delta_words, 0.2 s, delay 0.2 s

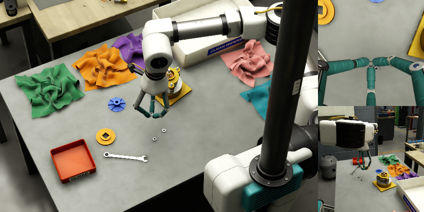R 55 1386 933, -1 100 -1, 89 1 46, 6, tips 0 -10 199, 8 5 199, -8 5 199. Base. Camera 1468, 5 82 57, 100 -6 0

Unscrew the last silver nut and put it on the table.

R left 1 down 59 near 2 tipaway 1 cw 17 tipright 1 close 6t499506498i491495497m508496497 B500500500
